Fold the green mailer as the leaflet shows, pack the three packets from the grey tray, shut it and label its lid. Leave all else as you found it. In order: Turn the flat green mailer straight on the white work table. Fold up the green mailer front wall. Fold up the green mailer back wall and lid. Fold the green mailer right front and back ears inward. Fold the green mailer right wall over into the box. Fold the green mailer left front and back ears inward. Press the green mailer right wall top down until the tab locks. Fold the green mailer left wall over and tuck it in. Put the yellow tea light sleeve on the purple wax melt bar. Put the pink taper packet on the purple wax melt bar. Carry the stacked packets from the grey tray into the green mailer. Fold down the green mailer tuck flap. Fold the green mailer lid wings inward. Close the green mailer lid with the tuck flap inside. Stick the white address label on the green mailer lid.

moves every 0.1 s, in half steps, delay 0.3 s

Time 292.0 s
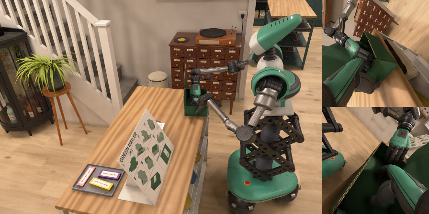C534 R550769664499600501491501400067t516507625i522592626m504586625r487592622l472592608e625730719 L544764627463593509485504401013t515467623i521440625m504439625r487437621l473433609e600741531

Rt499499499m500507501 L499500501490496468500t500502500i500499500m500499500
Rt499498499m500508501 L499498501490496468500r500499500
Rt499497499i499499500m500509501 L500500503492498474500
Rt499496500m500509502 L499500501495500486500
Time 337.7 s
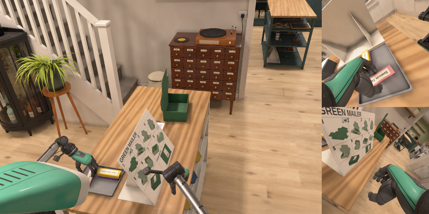C534 R500723434500600500519500598041t515519624i521575626m504574625r487576622l473577610e532690334 L385764495500600491401501514041t515480624i521424625m504423625r487424621l473422609e326725432

L497524500t500498500i500503500m500501501r500503500l500501500
L497524500t500491500i500508500m500502501r500508500l500507500
Lt500498500i500501500m499498502r500505500l500506500
Lt500497499i499501499m499498502
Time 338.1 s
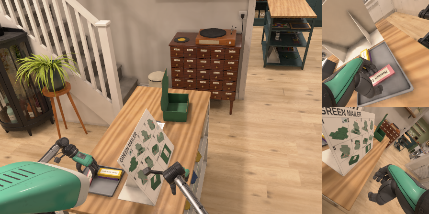C534 R501723433500600500519500598041t515519624i521575626m504574625r487576622l473577610e532690334 L386766495500600492401501515041t515482624i521425625m505427624r487425621l473422609e327726432

hold
Lt500496499i500503499m500500502r500502500l499502500
L493518501t500497500i500503500
Ll500502500
hold
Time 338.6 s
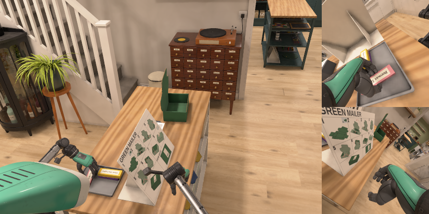C534 R501723433500600500519500598041t515519624i521575626m504574625r487576622l473577610e532690334 L387766495501600493401502515033t515476623i521427625m504428622r487430621l473428609e327726432

Lt500498500i500503500m500500502r500503500l500502500
Lm500501502
hold
Lt500498500i500504500l500501500
Lr500503500
Lt500497499i500504499m499502502l500501500
Lr500504500l500501500
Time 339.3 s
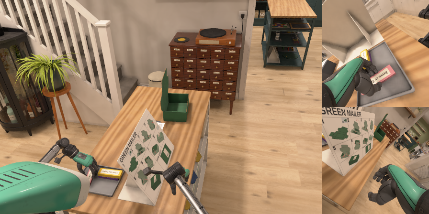C534 R501723433500600500519500598041t515519624i521575626m504574625r487576622l473577610e532690334 L387766495501600493401502516028t516473624i521429625m505430623r487431622l472432609e327726432

hold
Lt500498500i500503500
Lt500497500i500503500
L489510502t500496499m500502501
L487500501t500495499i500504499
L490486501
L496472501r501503499
L500460500m500501500
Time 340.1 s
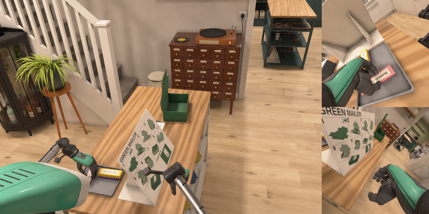C534 R501723434500600500519500598041t515519624i521575626m504574625r487576622l473577610e532691334 L386766495500600492401501515022t516469623i521432625m504431624r487433622l472432609e327726432

L501460499
L500474497t500495499i500504500m500503500r500500499
Lm500503500r500499500
Lt499506502i500497501m500500501r500498501
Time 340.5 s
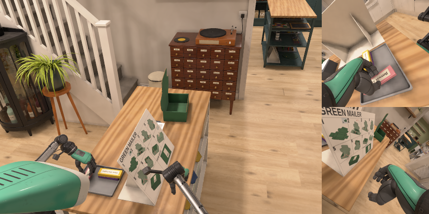C534 R500723434500600500519500598041t515519624i521575626m504574625r487576622l473577610e532691334 L385760495499600492401500515019t516467623i521435624m504432624r488436621l472432609e326725433

Lt500506502i500497501
Lt500506502i500498501m500500501
L497504500500498500500t500509500i500494500m500495500r500493500l500493500
L494514500500494500500t500512500i500490500m500490500r500490500l500489500
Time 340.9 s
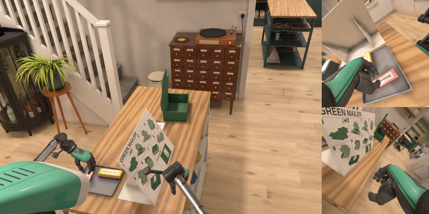C534 R500723434500600500519500598041t515519624i521575626m504574625r487576622l473577610e532690334 L385758495499600492401500515018t515468623i521435625m504434625r488435622l472432609e326724433

L493516498t500510500r500490500
L494510497
hold
hold
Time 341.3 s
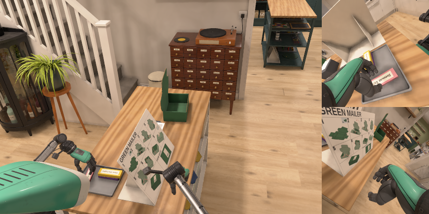C534 R500723434500600500519500598041t515519624i521575626m504574625r487576622l473577610e532690334 L385760495499600492401500512038t515479624i521427625m504426625r488427622l472424610e325724433

L500508500
L500520500e499500499
L500528500
L500526500
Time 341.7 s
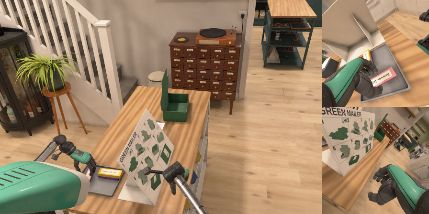C534 R500723434500600500519500598041t515519624i521575626m504574625r487576622l473577610e532690334 L384760495499600492401500512044t515482624i521424625m504424625r488423622l473422610e324725432

L501522499
L500520500
L500514500
L499508499
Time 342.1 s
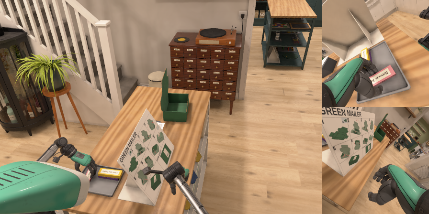C534 R500723434500600500519500598041t515519624i521575626m504574625r487576622l473577610e532690334 L384765495499600492401500512044t515482624i521424625m504424625r488423622l473422610e324725431

hold
hold
L500500500
Lt500497500i500503500m500503500r500503500l500501500
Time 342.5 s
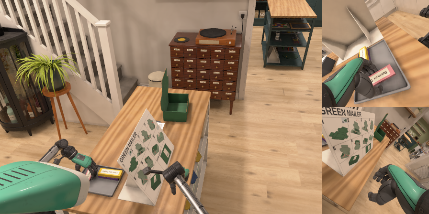C534 R500723434500600500519500598041t515519624i521575626m504574625r487576622l473577610e532690334 L384768495499600492401500512044t515482624i521424625m504424625r488423622l473422610e325726431

Lt500491500i500508500m500508500r500509500l500507500
Lt500495500i500506500m500506500r500506500l500506500
Lt500495500i500502500m500501500r500505500l500506500
Lt500491498i500503499m500500499r500502499
Lt501487497i499505499m500501499r500503499
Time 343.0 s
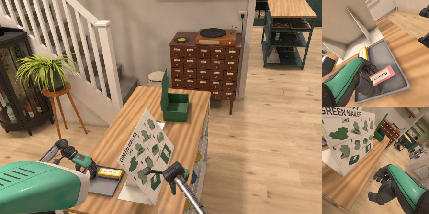C534 R500723434500600500519500598041t515519624i521575626m504574625r487576622l473577610e532690334 L384768495499600492401500512034t515478624i521429625m504428625r488428622l473426610e325726431

hold
L500500500t500488498i500507499m500504500r500502499l500502500
Lt500489498
hold
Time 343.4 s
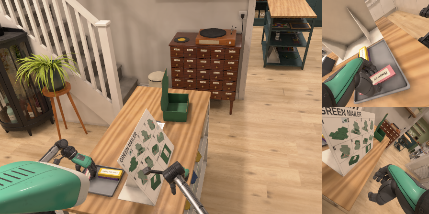C534 R500723434500600500519500598041t515519624i521575626m504574625r487576622l473577610e532690334 L384768495499600492401500512032t516476624i521429625m504428625r488429622l473430610e325726431

Lm500503499
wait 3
L500496500
L500490500
L500482500
L500476500
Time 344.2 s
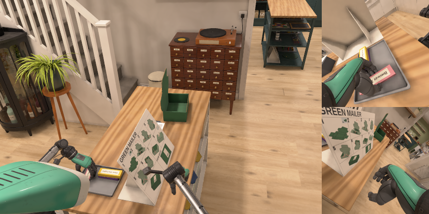C534 R500723434500600500519500598041t515519624i521575626m504574625r487576622l473577610e532690334 L384768495499600492401500512032t516476624i521429625m504429625r488429621l473432610e325726431

L500472500t499488497r500501500
L500468500
L500466500
L500466500
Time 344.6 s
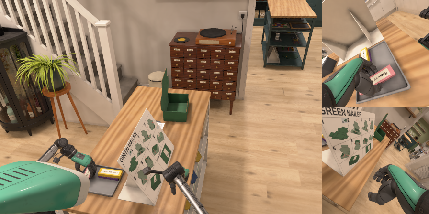C534 R500723434500600500519500598041t515519624i521575626m504574625r487576622l473577610e532690334 L384765495499600492401500512032t516476624i521429625m504429625r488430621l473432610e325725431

L500478500
L500490500
hold
hold
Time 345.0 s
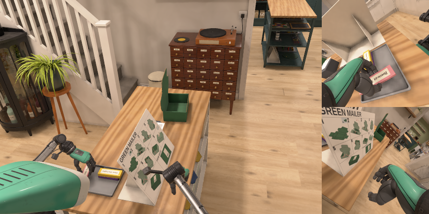C534 R500723434500600500519500598041t515519624i521575626m504574625r487576622l473577610e532690334 L384759495499600492401500512032t515476624i521429626m504429625r487429622l473432610e324724432

hold
L510494499500486500500
L518490499500474500500
L525492501500466500500
L527496502500464500500
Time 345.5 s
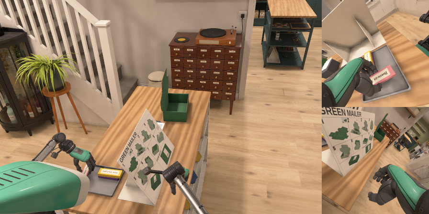C534 R500723434500600500519500598041t515519624i521575626m504574625r487576622l473577610e532690334 L384757495499600492401500512032t515476624i521429626m504429625r487429622l473432610e324723432

L528500501500462500500
L528500501500462500500
L528500501500462500500
L528498501501464499500
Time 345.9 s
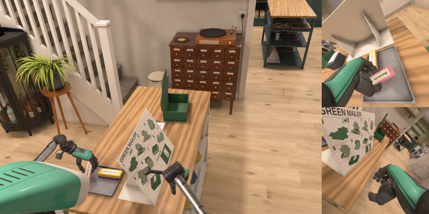C534 R500723434500600500519500598041t515519624i521575626m504574625r487576622l473577610e532690334 L389756495501600491400500491032t515476624i521429626m504429625r487429622l473432610e322725430

L527498500501464499500
L527500500500462500500
L528500501500462500500e499502499
L528500501500462500500
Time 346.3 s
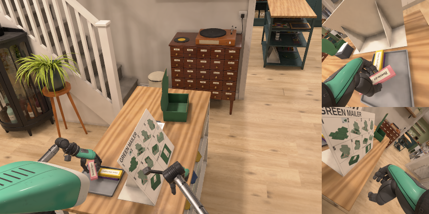C534 R500723434500600500519500598041t515519624i521575626m504574625r487576622l473577610e532690334 L395756495503600492406500465032t515476624i521429626m504429625r487429622l473432610e321727428

L527498502500462500500
L528498501500462500500
L530500500500464500500
L528500501500464500500
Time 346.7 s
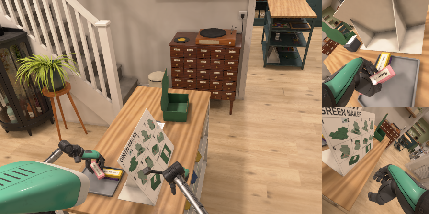C534 R500723434500600500519500598041t515519624i521575626m504574625r487576622l473577610e532690334 L400756496505600493419500442032t515476624i521429626m504429625r487429622l473432610e321728427

L528500501500462500500
L528498501500462500500
L530500500500462500500
L527500500501462501500
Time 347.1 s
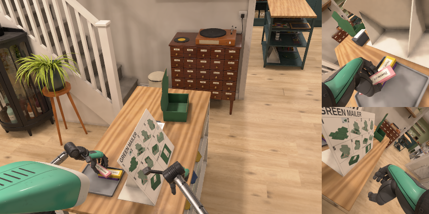C534 R500723434500600500519500598041t515519624i521575626m504574625r487576622l473577610e532690334 L405756496507600494434500425032t515476624i521429626m504429625r487429622l473432610e324730428

L528500501501462501500
L525500501500466500500
L517506501500478500500
L506514500
